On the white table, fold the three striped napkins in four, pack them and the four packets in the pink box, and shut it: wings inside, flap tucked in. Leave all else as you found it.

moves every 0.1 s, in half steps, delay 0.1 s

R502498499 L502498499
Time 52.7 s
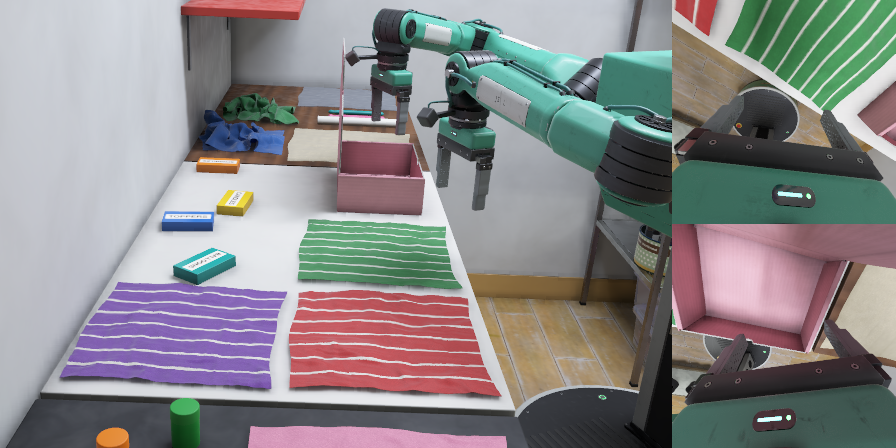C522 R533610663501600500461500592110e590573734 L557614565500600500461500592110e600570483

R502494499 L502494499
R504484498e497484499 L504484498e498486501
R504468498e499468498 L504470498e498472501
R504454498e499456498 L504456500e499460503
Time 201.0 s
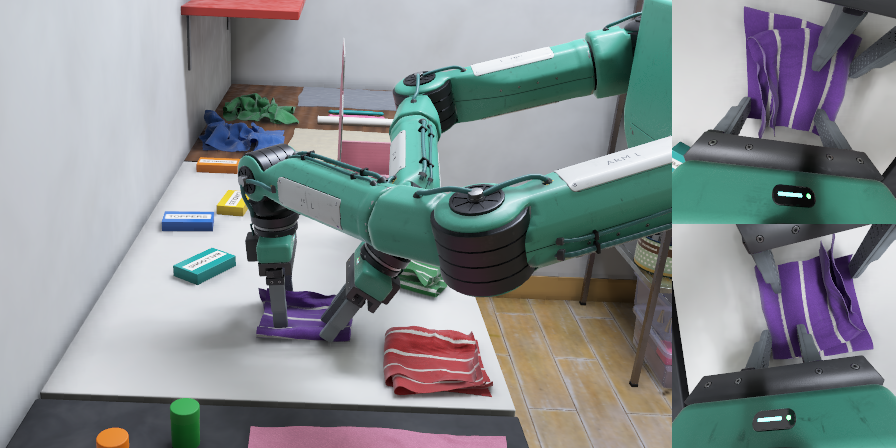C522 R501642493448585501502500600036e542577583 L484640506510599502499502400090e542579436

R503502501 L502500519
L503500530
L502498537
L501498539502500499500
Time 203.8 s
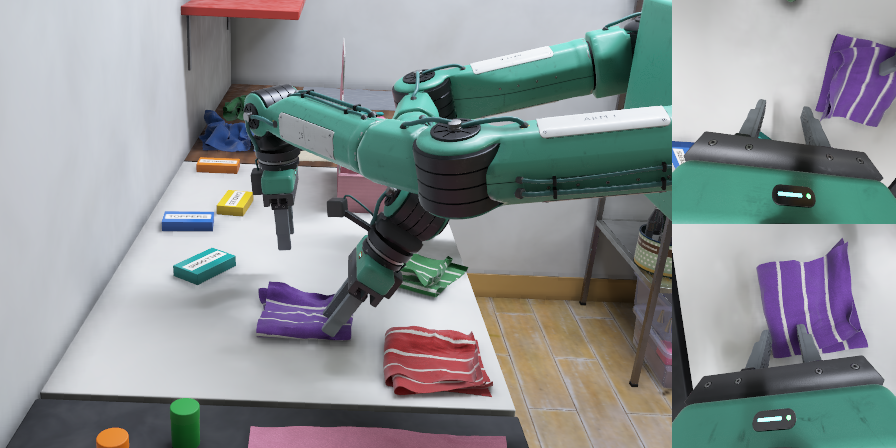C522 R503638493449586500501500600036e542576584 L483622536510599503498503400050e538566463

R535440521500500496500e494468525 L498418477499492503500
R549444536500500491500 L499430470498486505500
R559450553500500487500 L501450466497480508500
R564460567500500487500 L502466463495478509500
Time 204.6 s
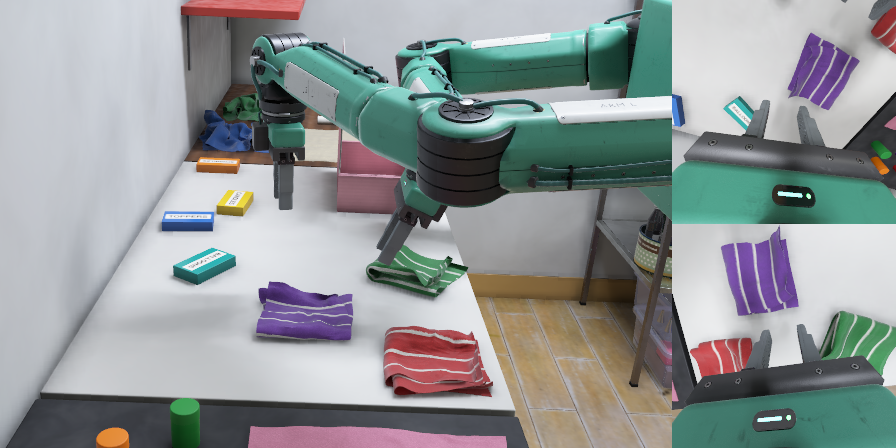C522 R523619515461592500501500600036e544567605 L482604523501600500524500403040e536559449

R548462581501500484500 L513502449498470501500
R545464583499500485500 L517506447500470500500
R542464586499500485500e542478586 L520508446500470500500
R540466587501500484500e547476586 L522510445500470500500
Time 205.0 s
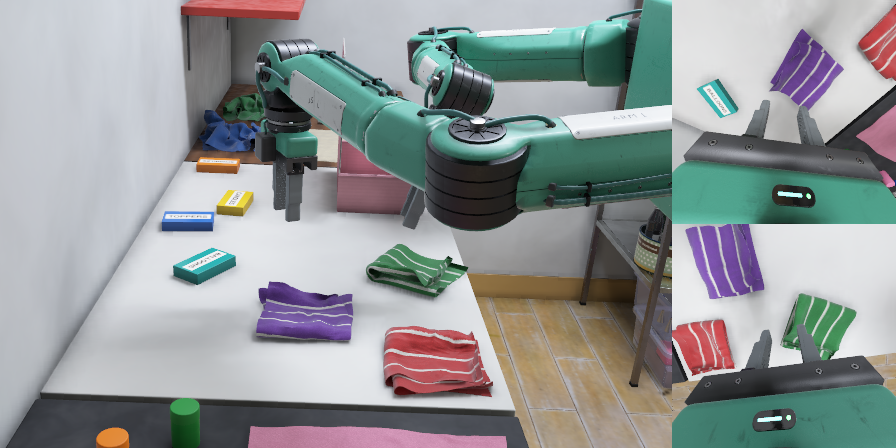C522 R534611534473596500501501600036e552562627 L485605510500600500546500411040e538562434

R540468587502500486500e551476582 L525510446500470500500
R540472587502500486500 L528512448499470498500
R541476589501502484500 L529512450499470498500e515510453
R544480590500502487500 L529512455500470500500e517508452
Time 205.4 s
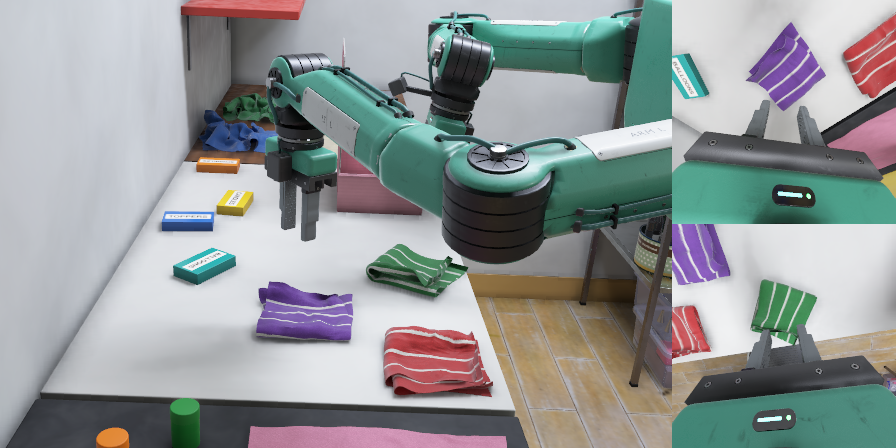C522 R542605553484599500501500600036e565558645 L490608499500600500565500424040e541565422

R544484590500500491500 L531512458500470500500
R544486590501500493500 L534514461500468500500
R544488590501500493500 L537514462500468500500
R544488590501500493500 L540516463502468499500
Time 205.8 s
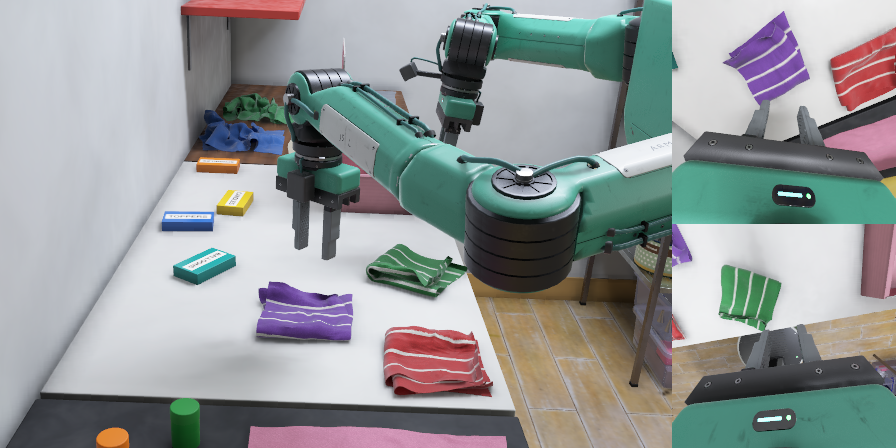C522 R552602573489599500501500600036e585555661 L497611491499600500581500442040e546567412

R544488590501500493500 L542516464502468499500
R546490589501500493500 L543518466499468498500
R545492587502500495500 L547518468499470498500
R544492590502500495500 L550522469500470500500
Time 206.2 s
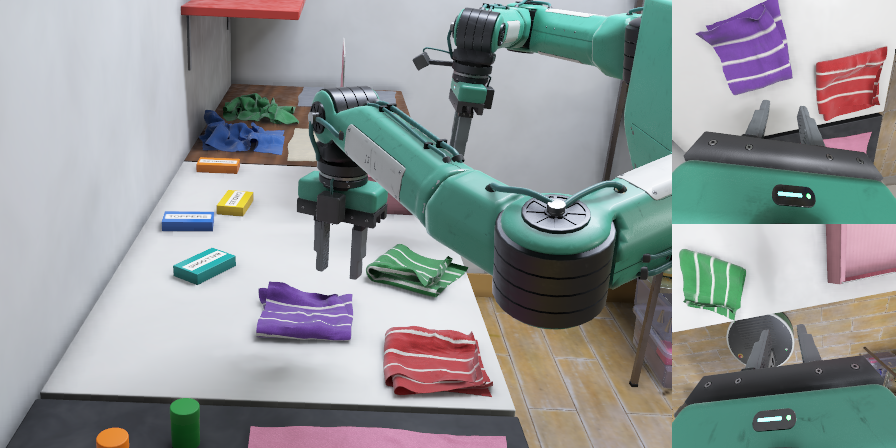C522 R561600592494600500501500600036e610552673 L506615483500600500593500463040e551571403

R544492590502500495500 L552522470500470500500
R545492587502500495500 L553522472500470500500
R545494587502502495500 L554522474500470500500
R539496576500502496500 L549520478499474498500
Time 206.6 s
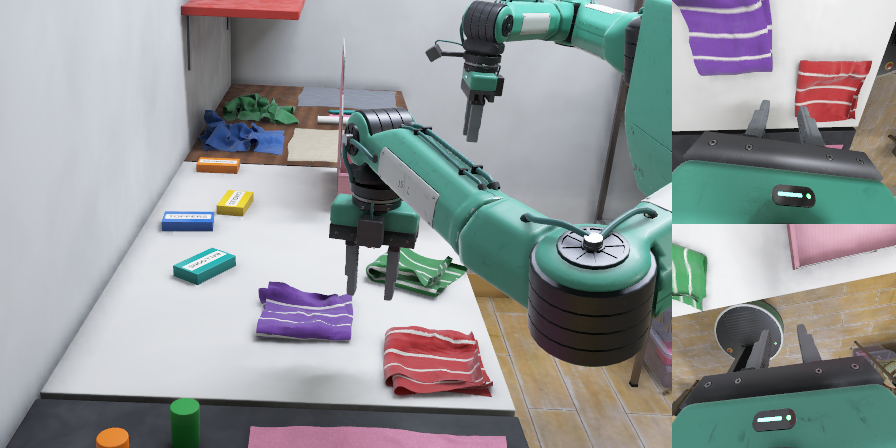C522 R570599611498600500502500600036e638549677 L517620478499600500599501485040e558575394

R532498562500500496500 L541516484499478498500
R523498547 L530512488500484500500
R516498532501500497500 L522508491500488500500
R510498515e513504498 L513504494e504496494
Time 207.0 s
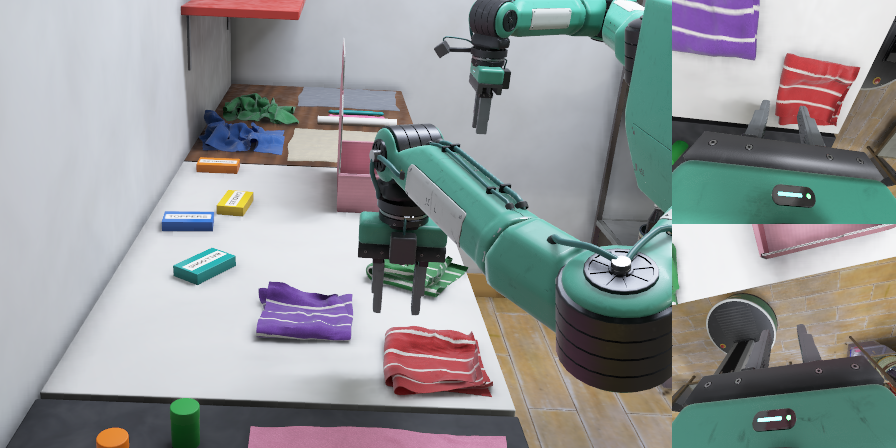C522 R575599622500600499501501600036e652546676 L524623475500600500600500498040e562577391

R506498504 L505500497
hold
hold
hold
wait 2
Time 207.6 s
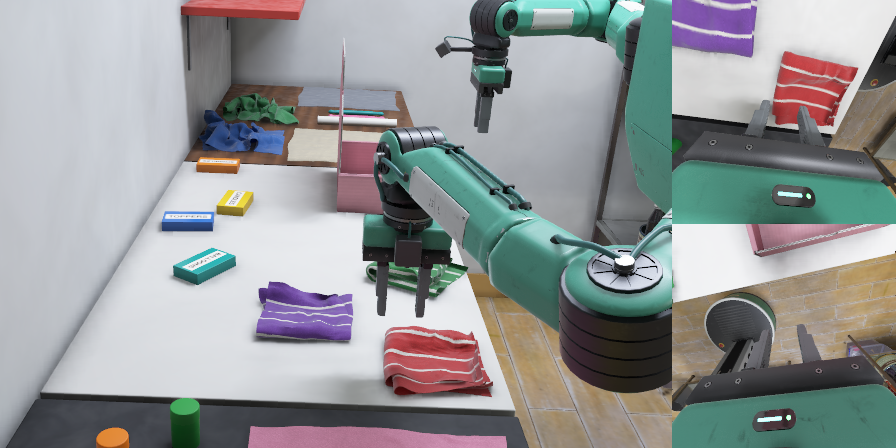C522 R576599623500600500502500600036e653547676 L524623475500600499600500498040e562577390

R501498497
hold
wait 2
L502510499502500499500
L500524500501500497500
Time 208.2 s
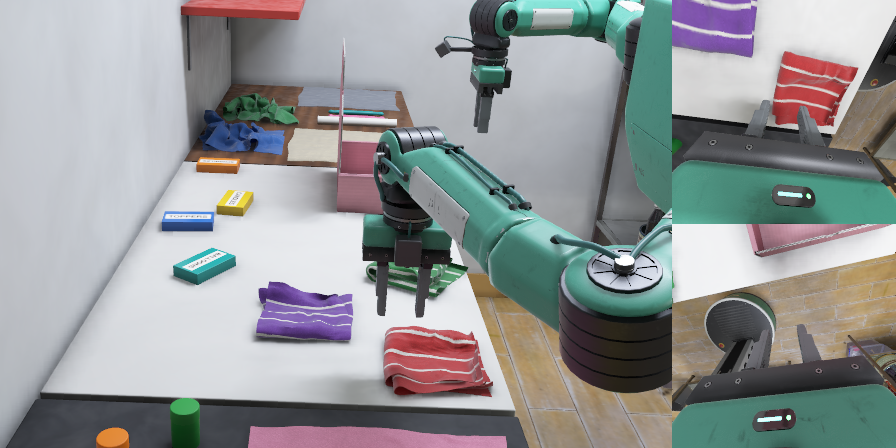C522 R576599623500600500502500600036e652547676 L524623475500600499600500498040e562577390

L497538499502500495500
L496548500501500493500
L499554498
L502550499
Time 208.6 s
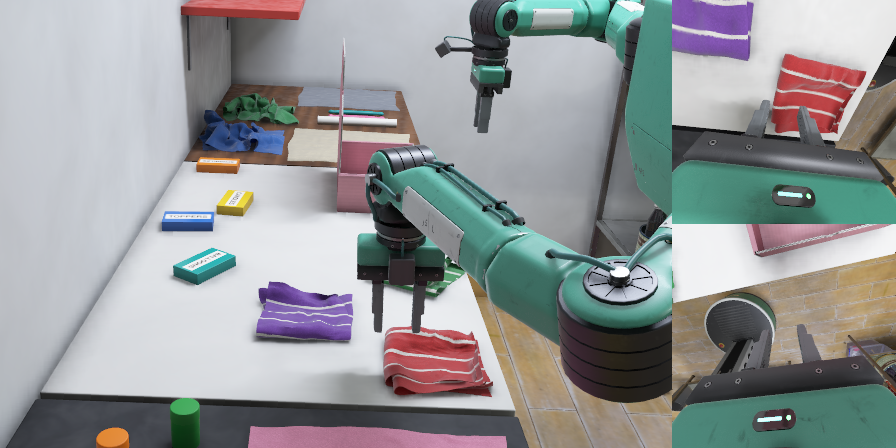C522 R576599623500600500502500600036e652547676 L523633475504600500600496498040e562581392

L504540498
L502530499
L502514499
L502504499
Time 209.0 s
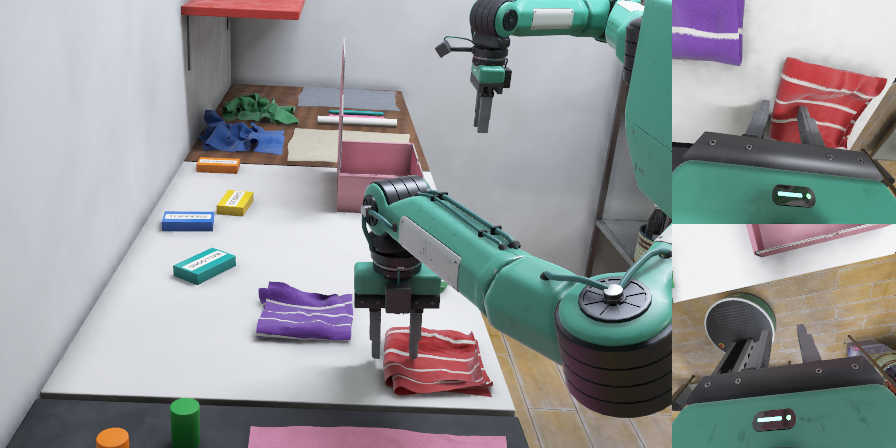C522 R576599623500600500502500600036e653547676 L523641475504600500600496498040e563584392

hold
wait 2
L502502499
L502504499
L504506498
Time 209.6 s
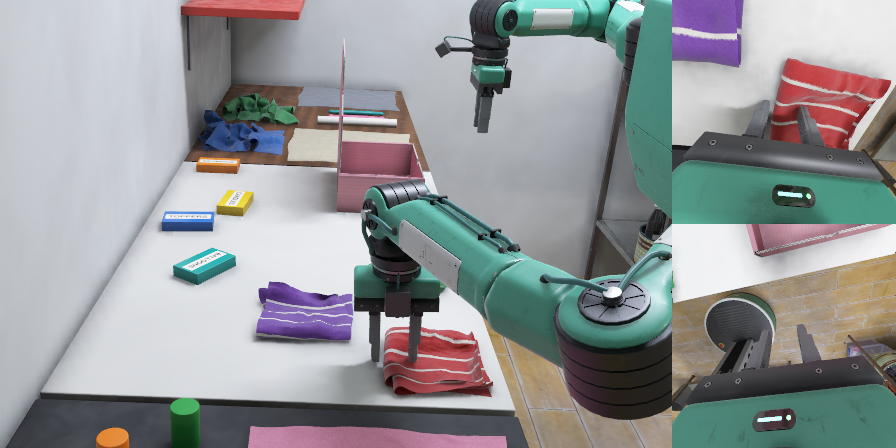C522 R576599623500600500502500600036e653547676 L524642475504600500600496498040e563585393

L504506498
L502506499
L501506497
hold
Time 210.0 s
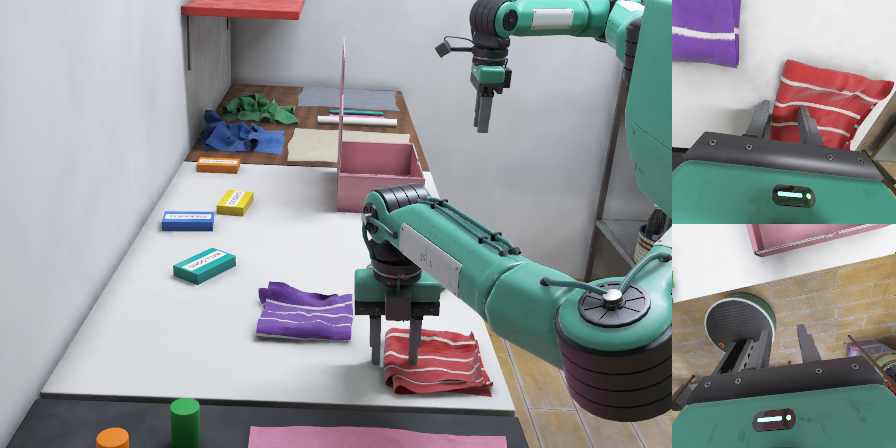C522 R576599623500600500502500600036e652547676 L524643475504600500600496498039e564585393

R501498497
hold
hold
L502506499502500499492
hold
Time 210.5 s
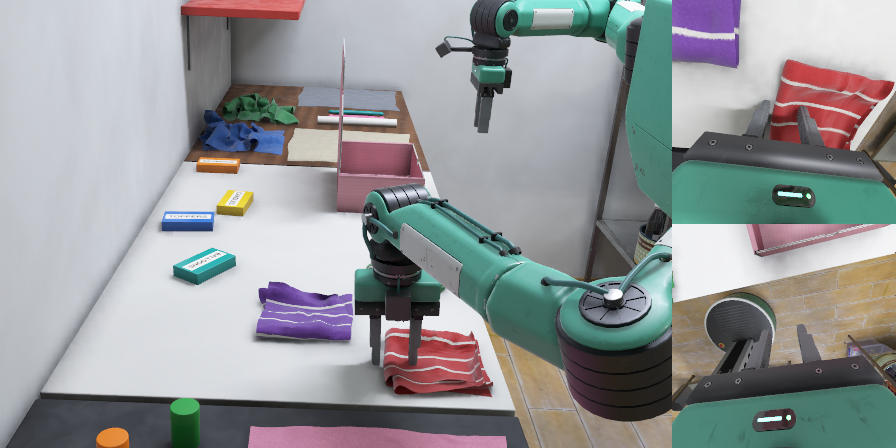C522 R576599623500600500502500600036e652547676 L524643475504600500600496498035e564585392

L502504499499500498492
L501504497500500500492
L501504497500500500492
L503504496500500500492
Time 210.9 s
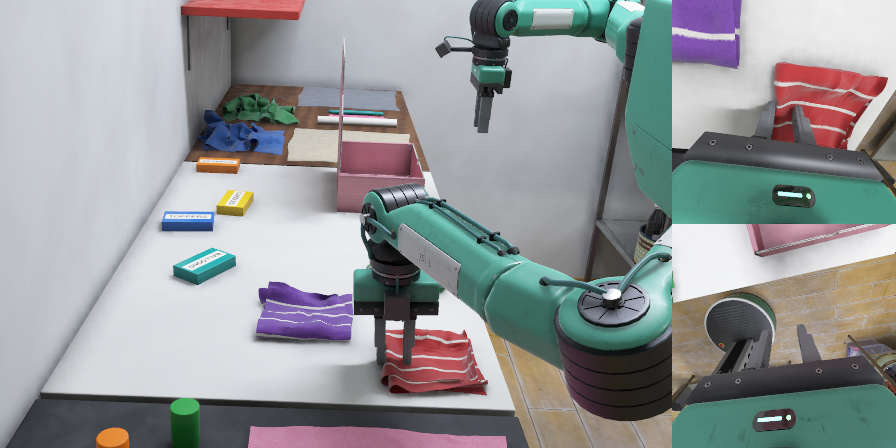C522 R576599623500600500502500600036e652547676 L524643475505600500600495498020e563585393

L502506499501500502492
hold
L501504497500500500494
hold
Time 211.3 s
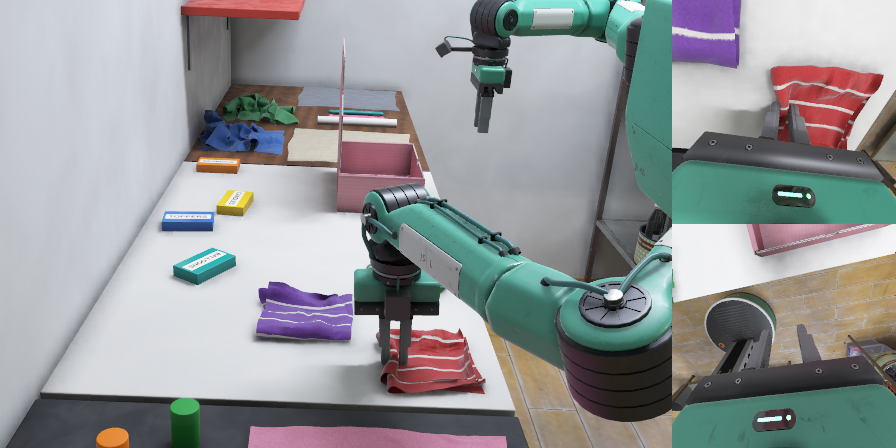C522 R576599623500600500502500600036e652547676 L524642475505600500600495498009e564585392

L502506499500500500496
hold
L502504499
hold
L502504499501498502497
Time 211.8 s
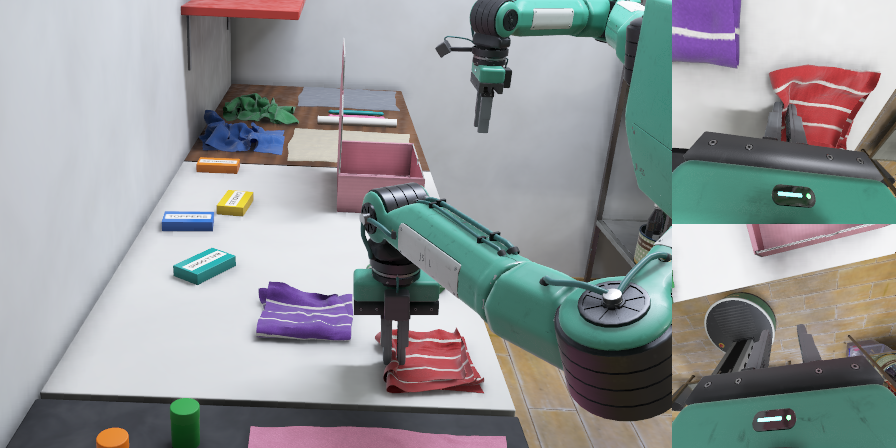C522 R576599623500600500502500600036e652547676 L524642475505600500600495498008e563585393

hold
L502506499500500500500
hold
L502504499
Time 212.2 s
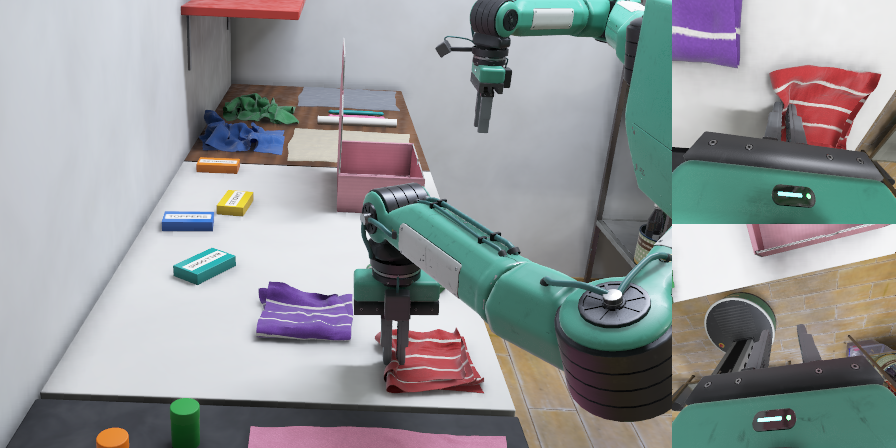C522 R576599623500600500502500600036e652547676 L524642475505600500600495499007e564585393

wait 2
L504496498
L504488498
L504476498501500502497
L505464497
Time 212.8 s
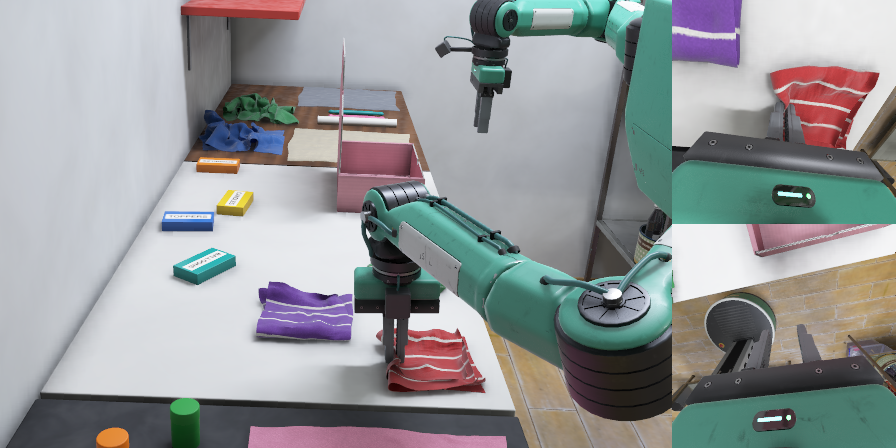C522 R576599623500600500502500600036e652547676 L524641475505600500600495499004e563585392

L510452497
L513446498
L517444498
L522446500
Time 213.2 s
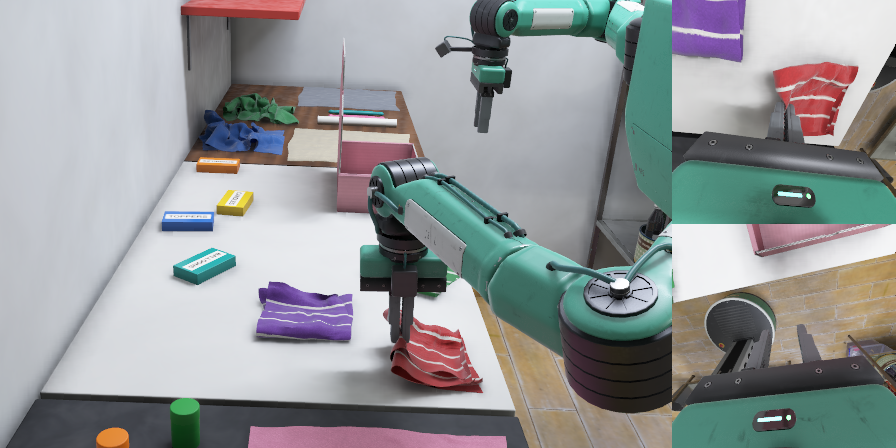C522 R576599623500600500502500600036e653547676 L526631475504600501600496499003e563580391

L527450500
L530450501
L528450502
L527448505
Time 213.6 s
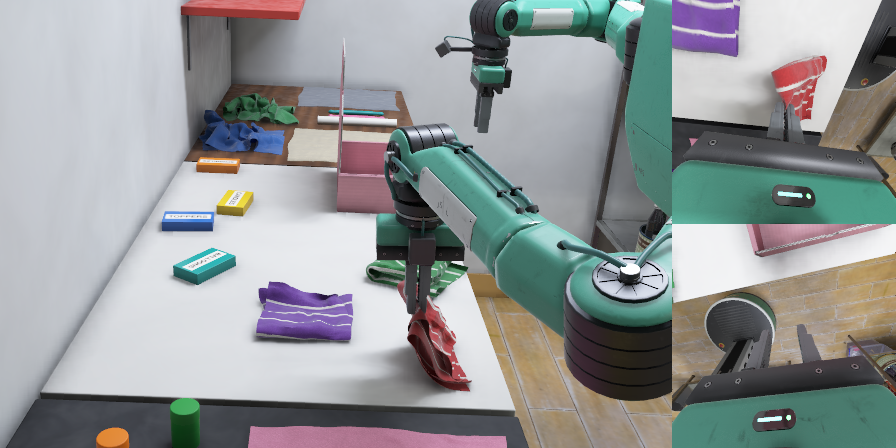C522 R576599623500600500502500600036e652547676 L530621476504600500600496499003e563577390

L524450508499500503500
L522452514500500504500
L519458515500500504500e485476510
L516464514e484466508
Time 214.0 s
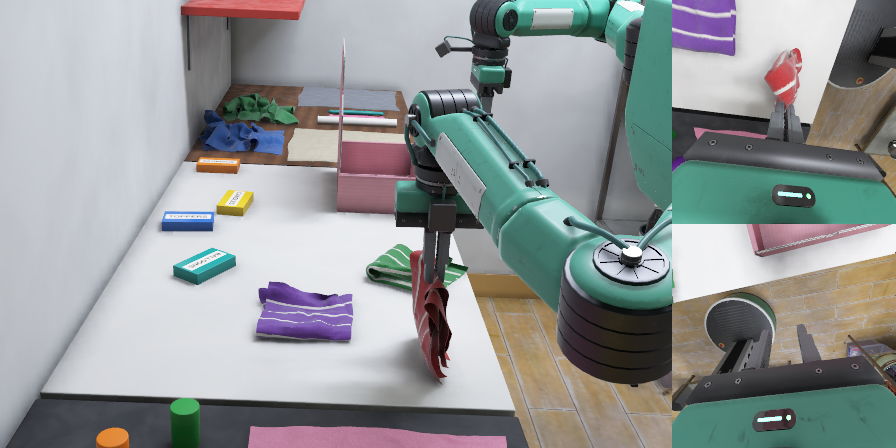C522 R576599623500600500502500600036e652547676 L535611478502600500600498499003e561574390

L512474512501500502500e487468506
L508482507501500502500e491474504
L505490502e495484503
hold
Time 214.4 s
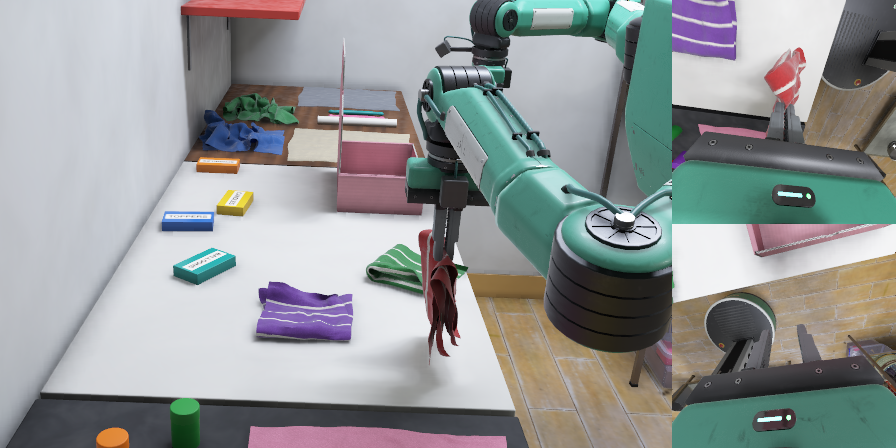C522 R576599623500600500502500600036e652547676 L538605481500600500600500499003e558566391

hold
hold
hold
hold
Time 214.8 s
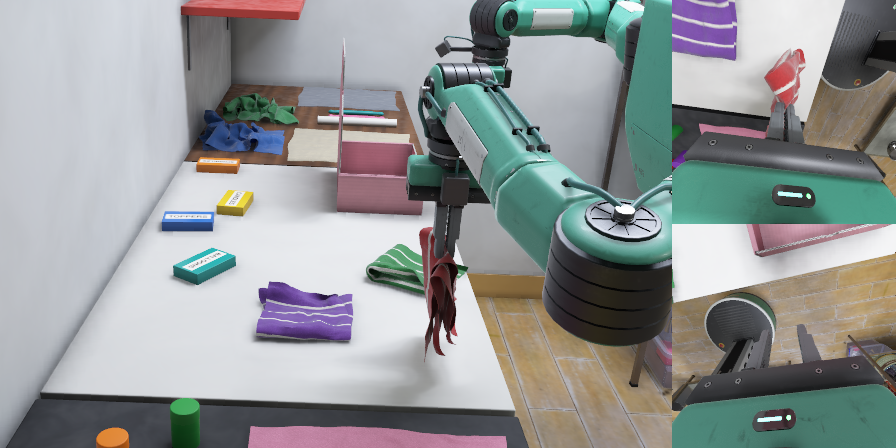C522 R576599623500600500502500600036e652547676 L538604481500600500600500499003e558566391

hold
hold
hold
hold
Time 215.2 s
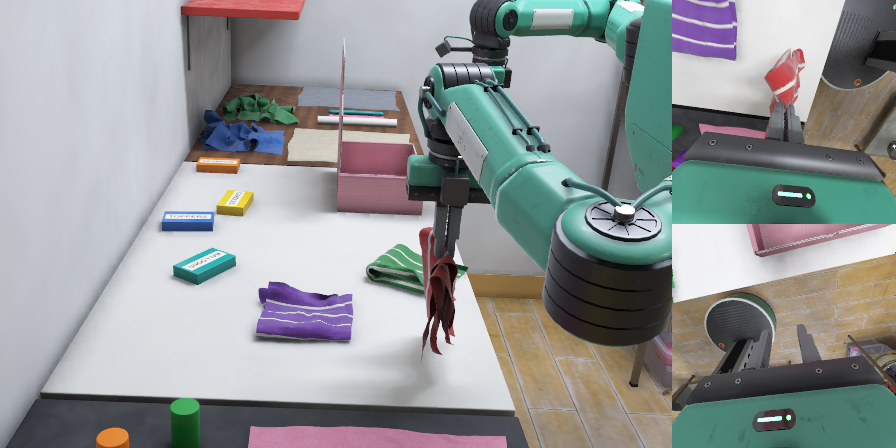C522 R576599623500600500502500600036e652547676 L538604481500600500600500499003e558566391

hold
hold
hold
hold
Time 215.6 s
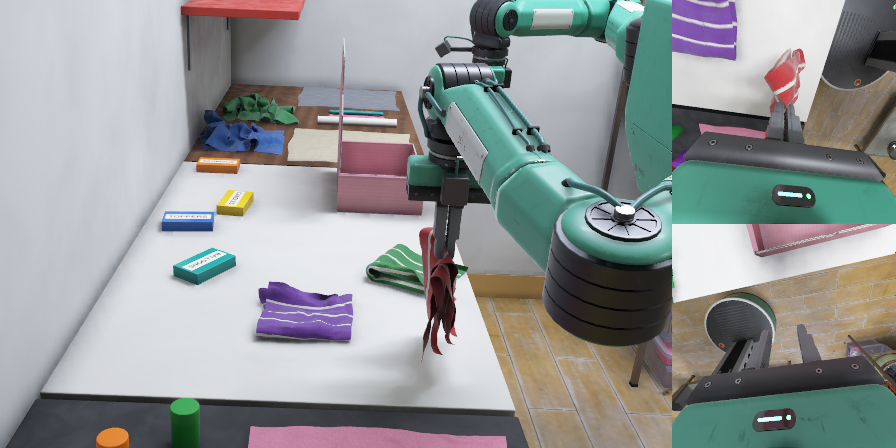C522 R576599623500600500502500600036e652547676 L538604481500600500600500499003e558566391

hold
hold
hold
hold
